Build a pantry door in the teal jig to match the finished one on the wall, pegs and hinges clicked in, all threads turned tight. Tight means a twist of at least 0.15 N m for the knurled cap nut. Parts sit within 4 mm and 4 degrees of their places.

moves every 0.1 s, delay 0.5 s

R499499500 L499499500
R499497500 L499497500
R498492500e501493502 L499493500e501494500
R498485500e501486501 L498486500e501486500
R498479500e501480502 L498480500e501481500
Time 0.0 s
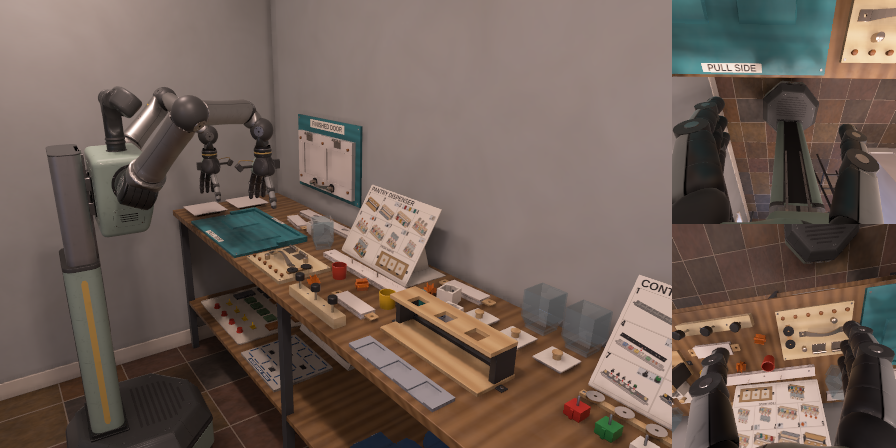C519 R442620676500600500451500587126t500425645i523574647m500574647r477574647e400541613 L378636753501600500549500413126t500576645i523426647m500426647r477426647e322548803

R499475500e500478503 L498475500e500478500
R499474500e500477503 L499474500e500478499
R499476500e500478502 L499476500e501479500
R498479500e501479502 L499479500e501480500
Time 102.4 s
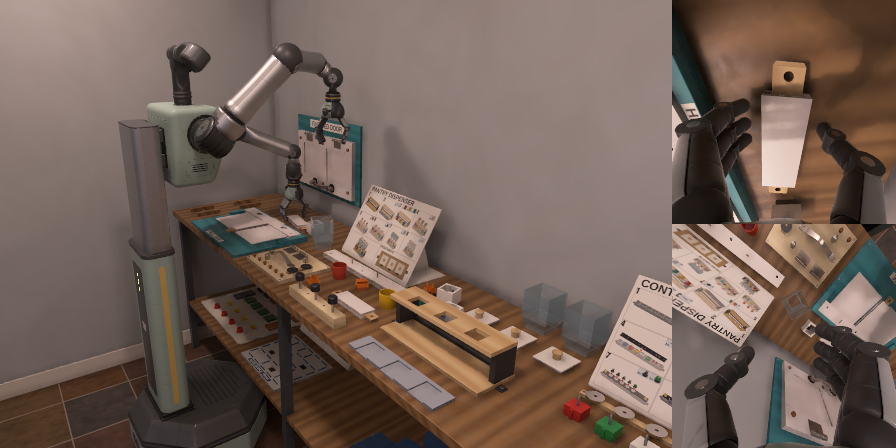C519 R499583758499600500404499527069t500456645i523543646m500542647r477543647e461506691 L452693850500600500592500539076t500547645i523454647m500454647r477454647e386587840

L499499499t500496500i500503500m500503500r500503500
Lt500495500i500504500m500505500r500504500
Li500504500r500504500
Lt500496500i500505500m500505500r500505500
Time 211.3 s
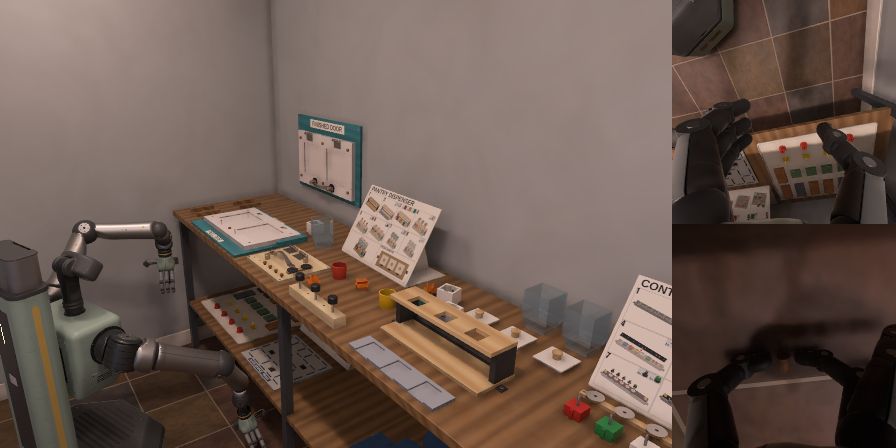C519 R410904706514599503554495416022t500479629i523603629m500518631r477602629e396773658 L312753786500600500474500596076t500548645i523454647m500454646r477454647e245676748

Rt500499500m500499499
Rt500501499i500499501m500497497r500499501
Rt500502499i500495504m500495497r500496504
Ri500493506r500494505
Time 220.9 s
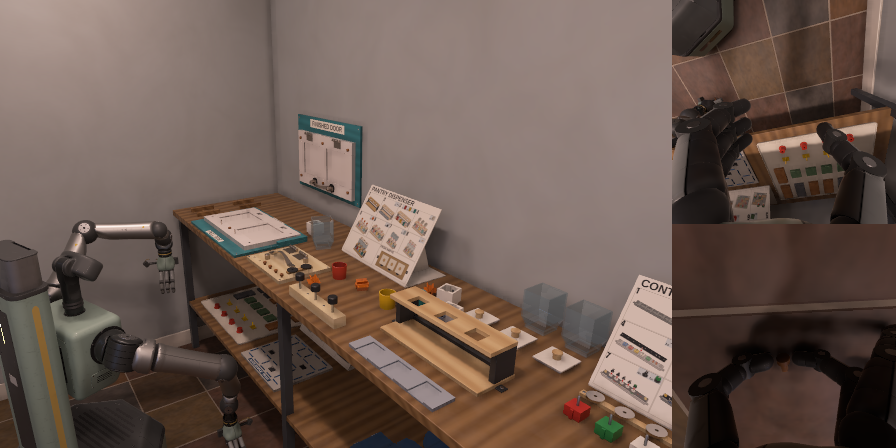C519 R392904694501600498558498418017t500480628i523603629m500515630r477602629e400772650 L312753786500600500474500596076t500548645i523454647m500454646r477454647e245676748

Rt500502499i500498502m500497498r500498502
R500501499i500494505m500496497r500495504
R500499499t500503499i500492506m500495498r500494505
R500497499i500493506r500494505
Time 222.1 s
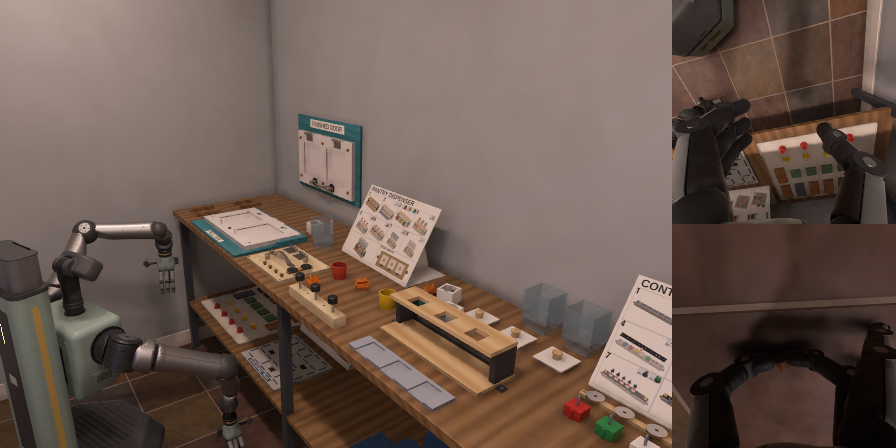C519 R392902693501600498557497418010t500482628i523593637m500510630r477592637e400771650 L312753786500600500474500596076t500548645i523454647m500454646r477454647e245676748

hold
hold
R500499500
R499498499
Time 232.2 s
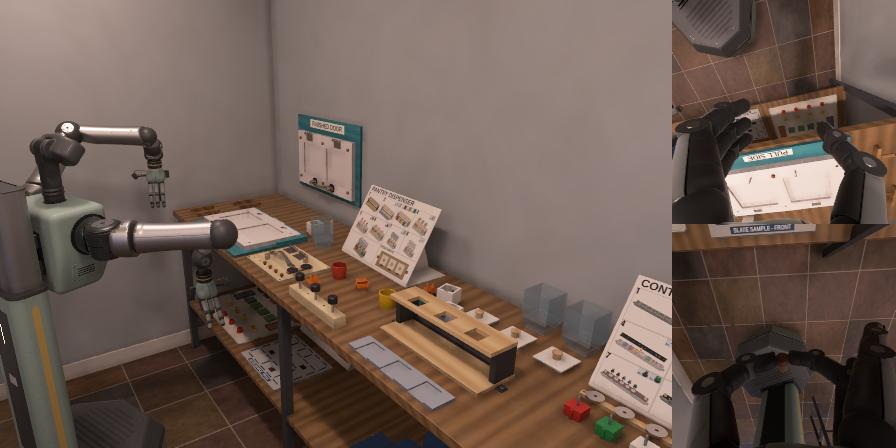C519 R381737685500600500557500418009t500484628i523591638m500511631r477583643e413635626 L312653786500600500474500596076t500548645i523454647m500454646r477454647e244576749

R500475499e500478501 L498475499e503479499
R499474499e500478501 L498474500e504479498
R499476500e500479502 L499476500e504479499
R499477500e500479502 L499478499e503480500
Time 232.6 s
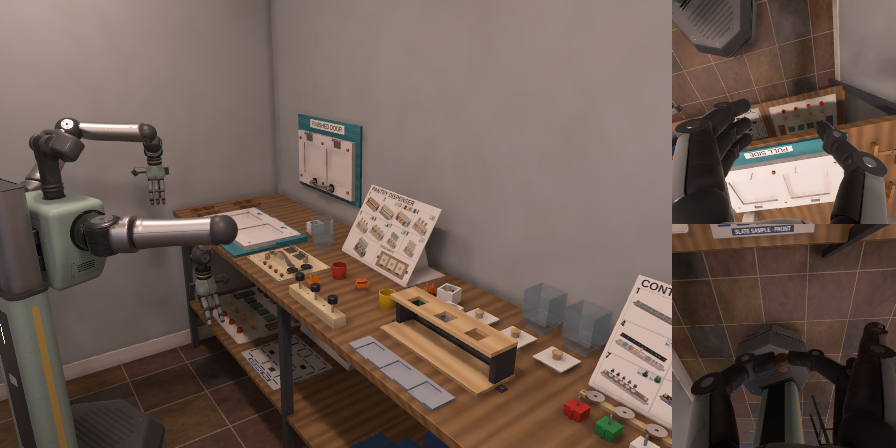C519 R381733685500600500557500418009t500483628i523591638m500510631r477583643e413631626 L312649786500600500474500596076t500548645i523454647m500454646r477454647e245573748

R499478500e500479502 L499479499e503481501
R499477500e500479502 L498478499e503480500
R499479499e500480502 L498479499e503481501
R499479499e500480502 L499478499e503480500
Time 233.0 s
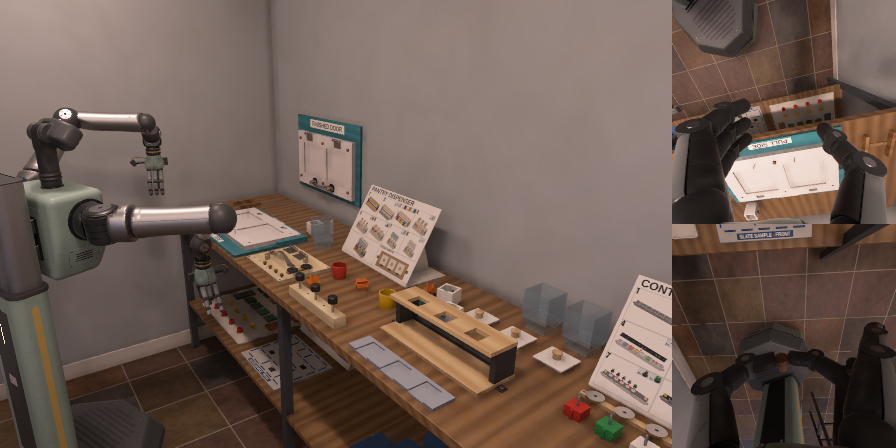C519 R381721685500600500557500418009t500483628i523591638m500510631r477583643e413619626 L312637786500600500474500596076t500548645i523454647m500454646r477454647e245561748

R499480499e500480502 L499480499e503481501
R499478500e500480502 L498479499e503481500
R499478500e500481502 L498479500e503481500
R499480500e500481502 L499480500e503481501
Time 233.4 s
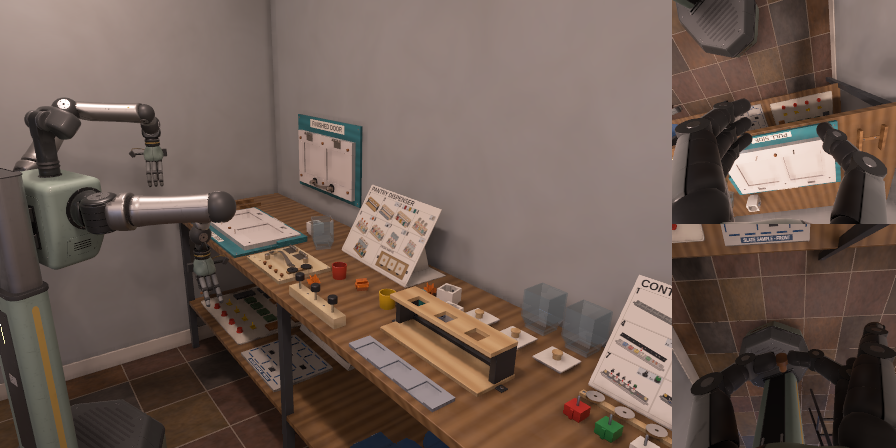C519 R381713685500600500557500418009t500483628i523591638m500510631r477583643e413613626 L312629786500600500474500596076t500548645i523454647m500454646r477454647e245554748

R499479499e500479502 L499479499e503481501
R499479499e500479502 L499479499e503481501
R499478499e500480502 L498479499e503480500
R499478500e500480502 L498479499e503480500
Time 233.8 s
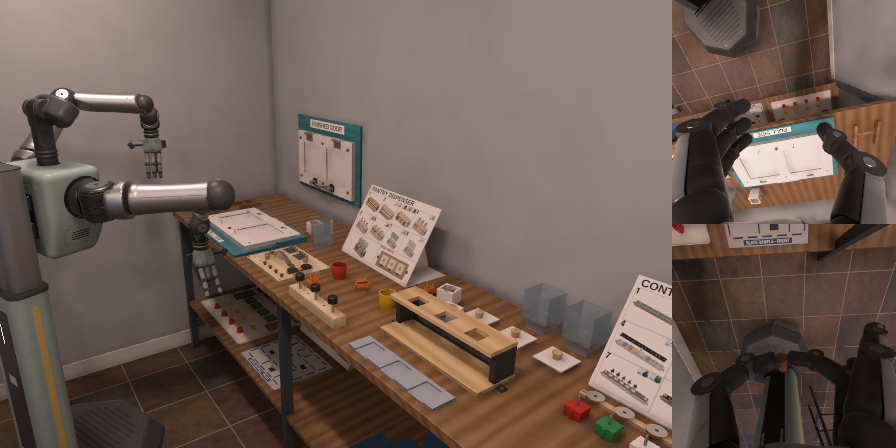C519 R381704685500600500557500418009t500483628i523591638m500510631r477583643e413604626 L312620786500600500474500596076t500548645i523454647m500454646r477454647e245545748

R499478500e500480502 L498478499e503480500
R499479499e500480502 L499478500e503481501
R499478499e500479502 L499478500e504480501
R499477500e500478502 L498478499e503480500
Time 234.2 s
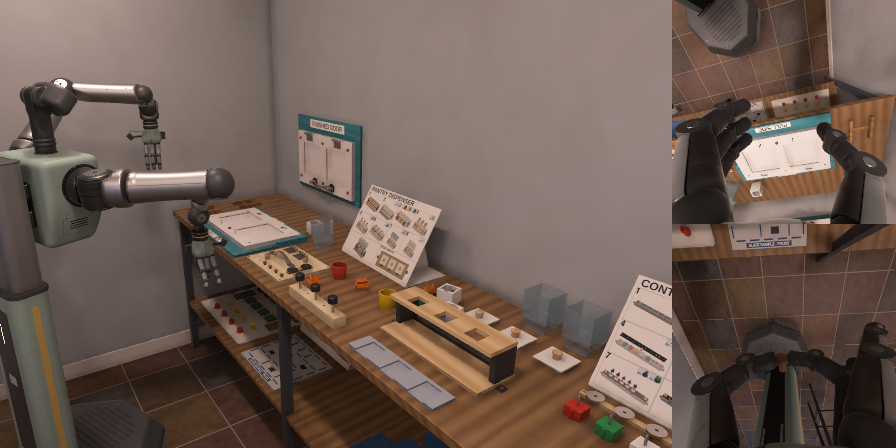C519 R381695685500600500557500418009t500483628i523591638m500510631r477583643e413595626 L312611786500600500474500596076t500548645i523454647m500454646r477454647e245536748

R499479500t500502500m500493495e500480503 L498480499e503481500
R499480499e500481502 L498480499e503482501
R499479499e500480502 L499479499e504481501
R499479500e500480502 L499479499e503480501
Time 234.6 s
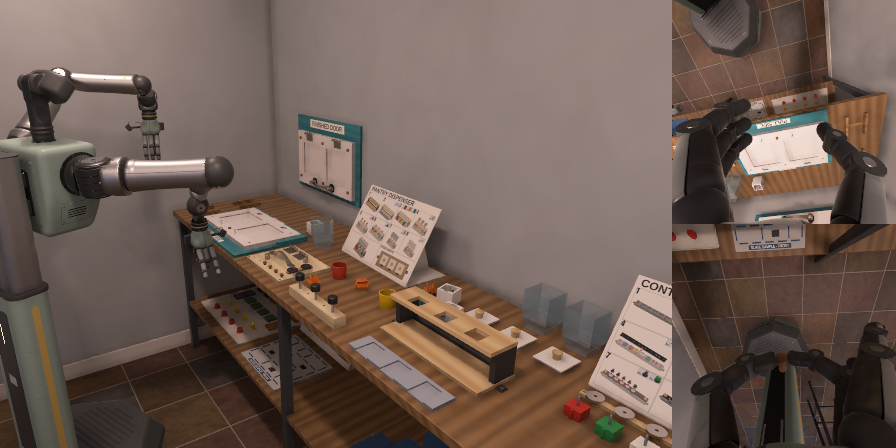C519 R381685685500600500557500418009t500483628i523591638m500510631r477583643e413583626 L312600786500600500474500596076t500548645i523454647m500454646r477454647e245524748

R499481500m500495498e500481503 L498482499e502481502
R499485500e500483504 L498486500e502484503
R499490499e500489503 L499490500e503490502
R499495499 L499495500e503496501
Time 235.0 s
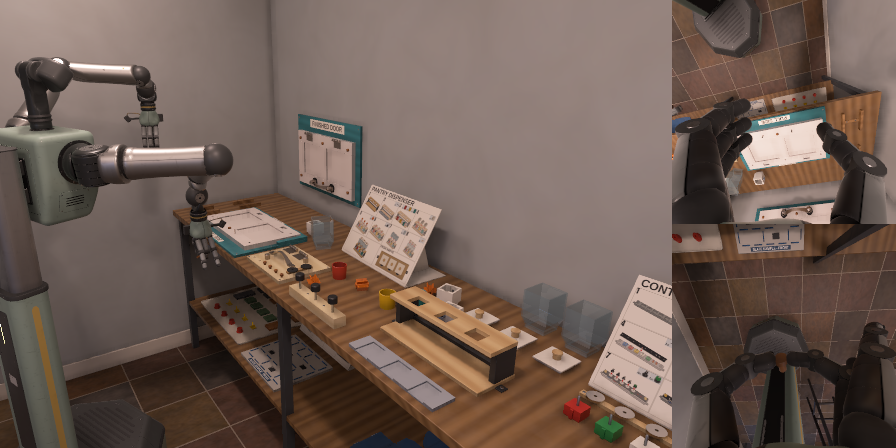C519 R381676685500600500557500418009t500482629i523591638m500509630r477583643e413574626 L312591786500600500474500596076t500548645i523454647m500454646r477454647e245516748

hold
hold
hold
R500498501500500499500
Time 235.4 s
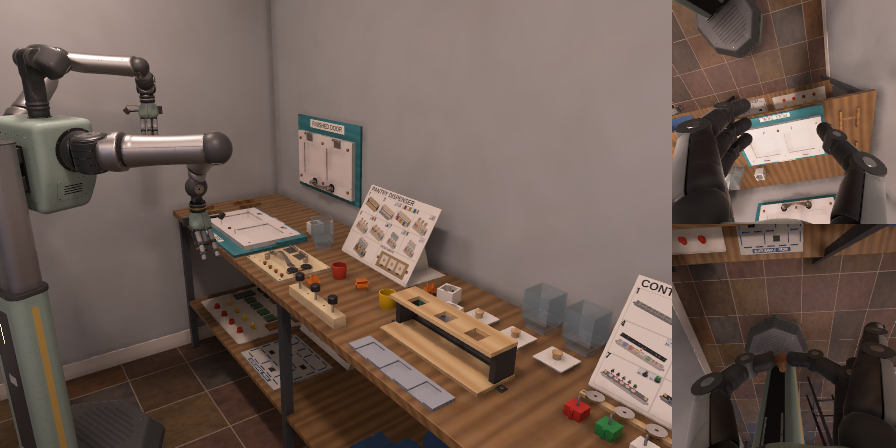C519 R381670685500600500557500418010t500482629i523591638m500510630r477583643e413567627 L312585786500600500474500596076t500548645i523454647m500454646r477454647e244508749

R506498505503500495500
R513499510506500491500 L498499499
R518499513508500488500
R521500514509500487500
R521500514510500487500
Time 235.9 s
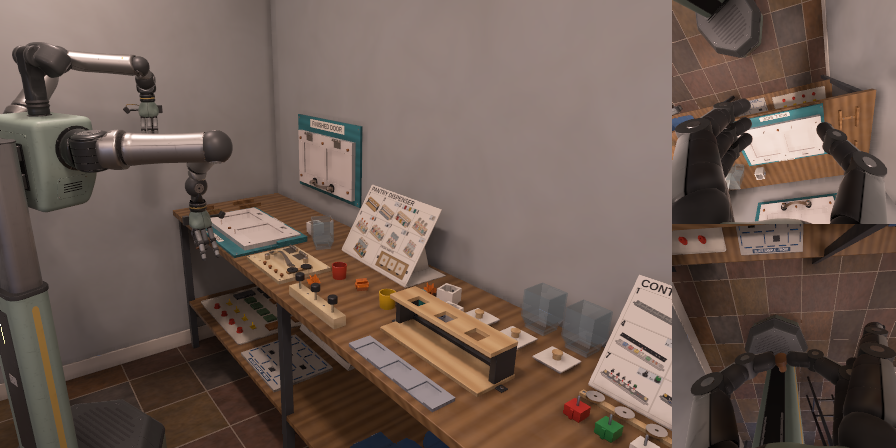C519 R381670685500600500557500418010t500482629i523591638m500510630r477583643e413567627 L312585786500600500474500596076t500548645i523454647m500454646r477454647e244508749

R522499515510500486500
R521499515510500486500
R521500515510500486500
R522500514510501486500t500504498
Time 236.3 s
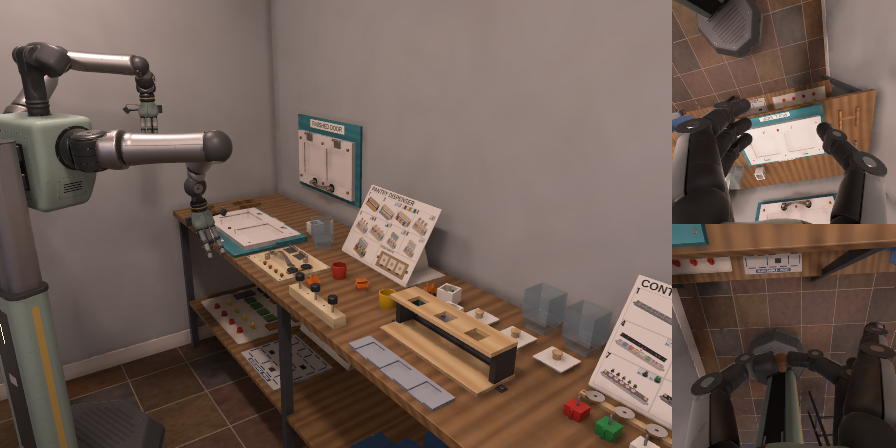C519 R387670689511599508557500418010t500482629i523591638m500510630r477583643e413567627 L312585786500600500474500596076t500548645i523454647m500454646r477454647e244508749

R522500515510501486500e500505504
R521500515509500486500
R520500515509500486500
R521501515510500487500
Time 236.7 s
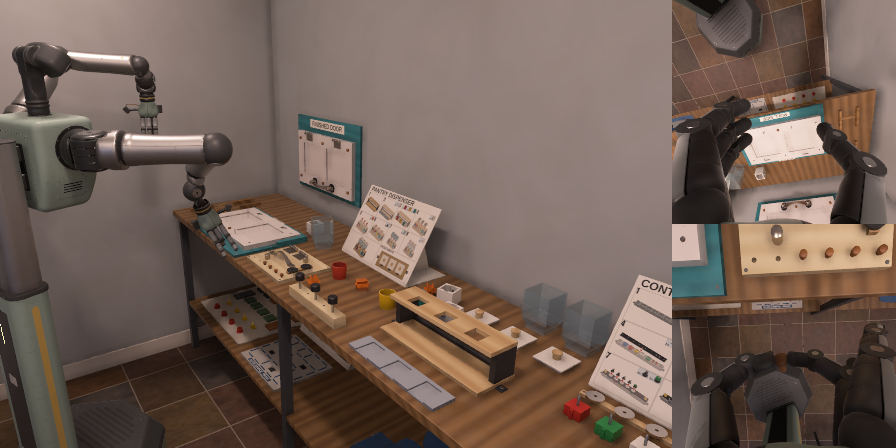C519 R397670696531593522557500418010t500482629i523591638m500510630r477583643e413569626 L312585786500600500474500596076t500548645i523454647m500454646r477454647e244508749

R521500515510500487500
R521501514509502486500e499511503
R520503514508505486500e498513515
R516505512506508487500e497518523
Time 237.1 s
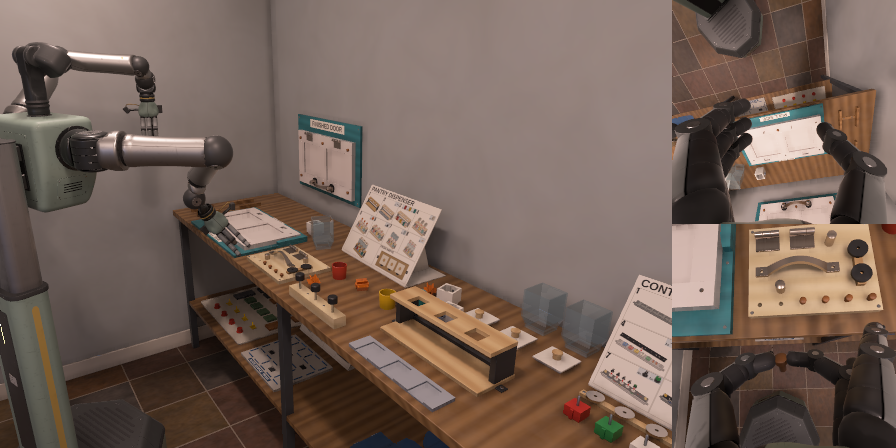C519 R409670704551579535557499418010t500482629i523591638m500510630r477583643e412572628 L312585786500600500474500596076t500548645i523454647m500454646r477454647e244508749

R513506511504509488500e494525522
R510507510503510490500e492533517
R509507509503511491500m500496498e490536513
R509507507502512491500e486538513
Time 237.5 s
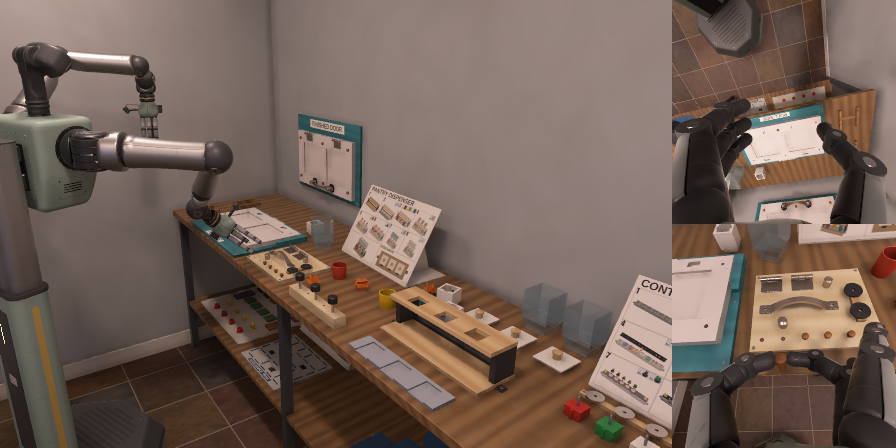C519 R418671710564564542556499417010t500482629i523591638m500510630r477583643e412575627 L312585786500600500474500596076t500548645i523454647m500454646r477454647e244508749

R509507506501513491500
R508507508501513491500
R507508507501513492500
R506510506501511493500
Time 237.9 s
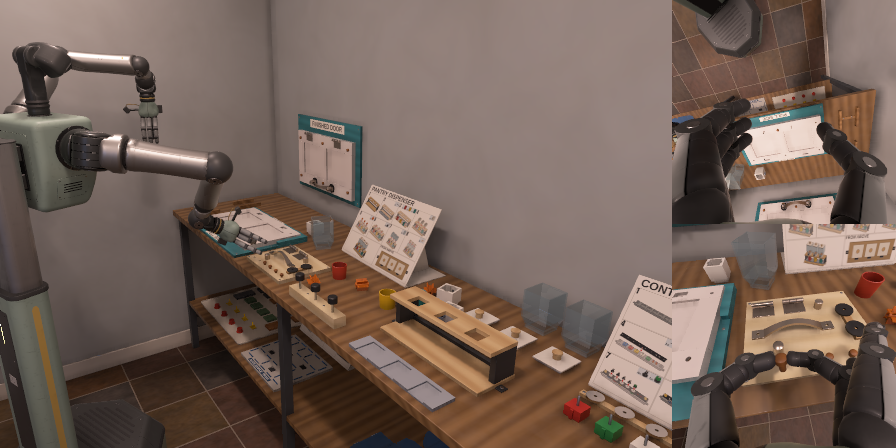C519 R425673715579549536544496410010t500482629i523591638m500510630r477583643e410586635 L312585786500600500474500596076t500548645i523454647m500454646r477454647e244508749

R505512504501509495500
R503513502501505497500
R500512500
R499507499
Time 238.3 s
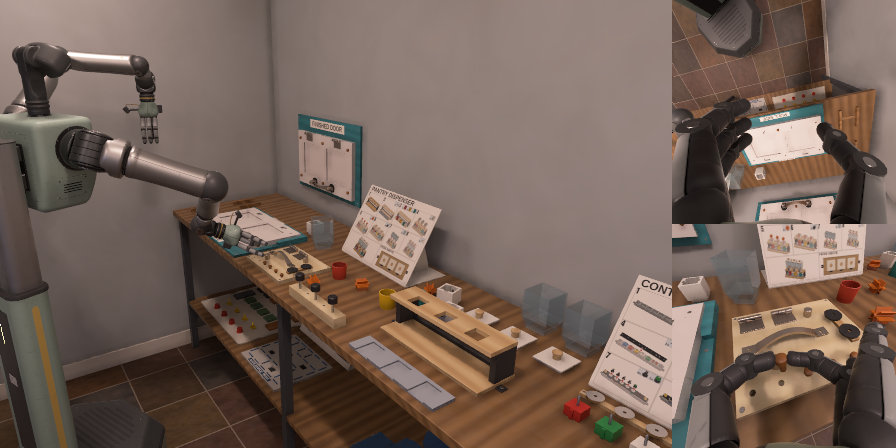C519 R429677718591537521525493403010t500483629i523591638m500510630r477583643e404602641 L312585786500600500474500596076t500548645i523454647m500454646r477454647e244508748

hold
hold
hold
hold
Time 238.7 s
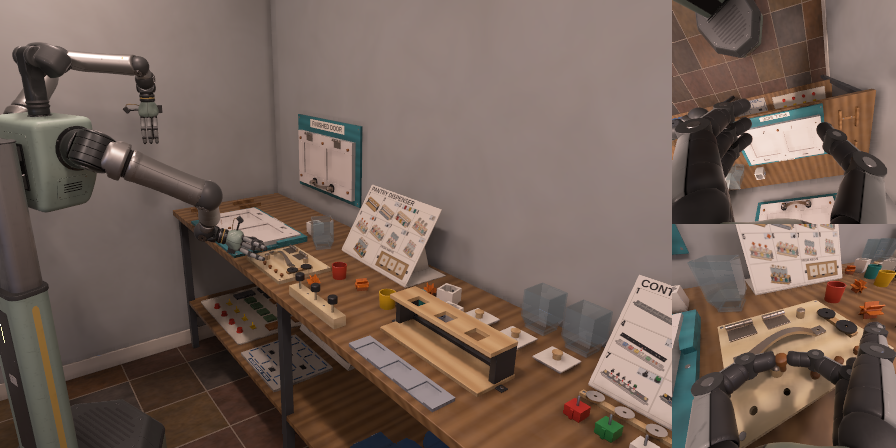C519 R432683719595529509511492401010t500483629i523591638m500510630r477583643e397610649 L312585786500600500474500596076t500548645i523454647m500454646r477454647e244508748

hold
R499498499
hold
Rt500504497m500496499
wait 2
R497502499
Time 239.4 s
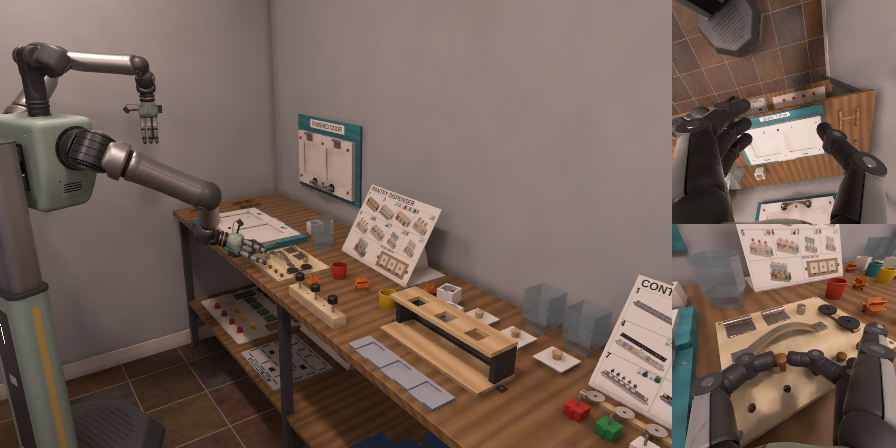C519 R432684719595529509512493401010t500483629i523591638m500510630r477583643e397610649 L312585786500600500474500596076t500548645i523454647m500454646r477454647e244508748

R496506498500501500500
R496508497
R496507497500502500500
R496507497
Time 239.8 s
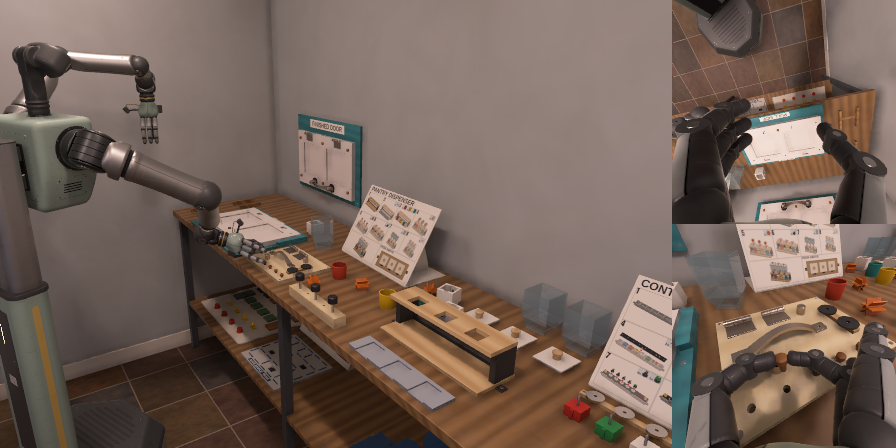C519 R432684719595529509512493401010t500483628i523591638m500510631r477583643e397610649 L312585786500600500474500596076t500548645i523454647m500454646r477454647e244508748

R496507497
R497506498
R498505499
Rt500503499m500494497
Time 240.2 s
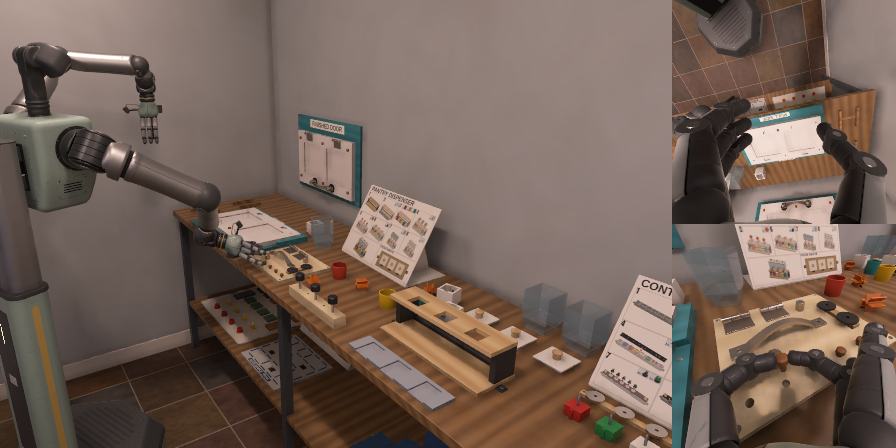C519 R431686719595529508511493401009t500484628i523591638m500511631r477583643e396612650 L312585786500600500474500596076t500548645i523454647m500454646r477454647e244508748

hold
hold
R500500499
R500501499
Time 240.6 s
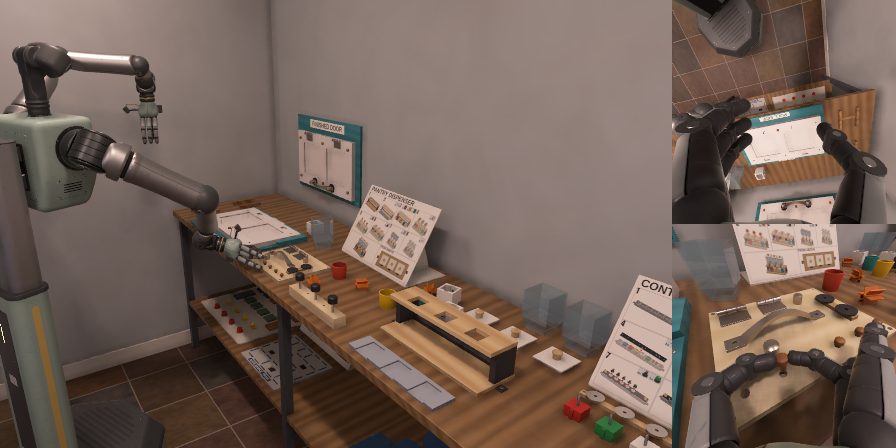C519 R430690718595529507510493401009t500484628i523591638m500511631r477583643e394614651 L312585786500600500474500596076t500548645i523454647m500454646r477454647e244508748

R499501500
R499501500
R499501499
R499501499
